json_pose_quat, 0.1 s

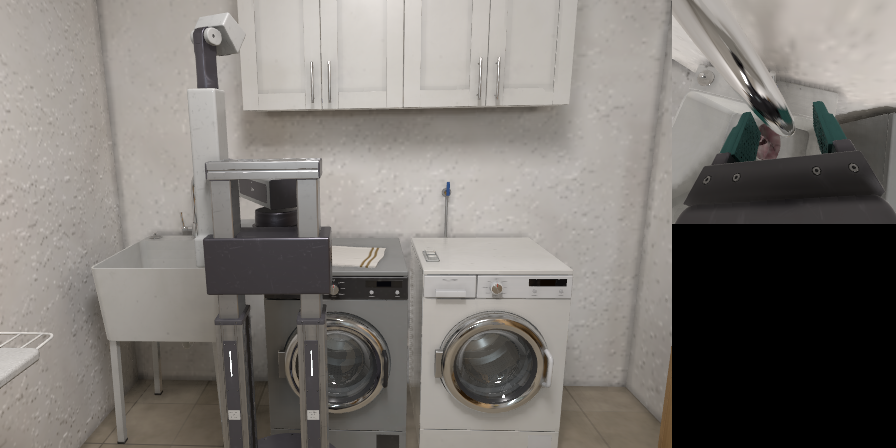R 845 430 1116, 73 22 -64, 34 -94 7, 66. Base. Camera -1511 -242 1461, 98 3 -21, 3 -100 -2
{"arm": {"position": [0.845, 0.430, 1.116], "rotation": [0.042, -0.891, -0.169, -0.420], "gripper": 0.066}, "base": [0.000, 0.000, 0.000]}

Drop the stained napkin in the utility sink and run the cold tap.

{"arm": {"position": [0.854, 0.433, 1.116]}}
